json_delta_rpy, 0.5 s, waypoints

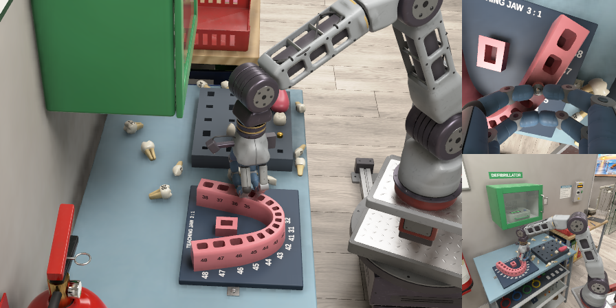R 754 -319 61, 1 -1 -100, -78 -63 0, 10, tips 19 -14 131, 18 13 131, -18 6 129, -18 -7 129. Base. Camera 1925 143 1100, -73 -32 -60, -41 91 3

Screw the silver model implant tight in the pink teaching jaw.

{"arm": {"position": {"x": 3.5, "y": 2.3, "z": -1.7}, "rotation": {"roll": 0.2, "pitch": 0.2, "yaw": -11.8}, "grip": 0.00, "thumb": {"thumb_x": 0.1, "thumb_y": 3.2, "thumb_z": -1.1}, "index": {"index_x": 0.0, "index_y": -7.2, "index_z": -2.8}, "middle": {"middle_x": 0.0, "middle_y": -1.6, "middle_z": -0.7}, "ring": {"ring_x": 0.0, "ring_y": 1.6, "ring_z": -0.7}}}
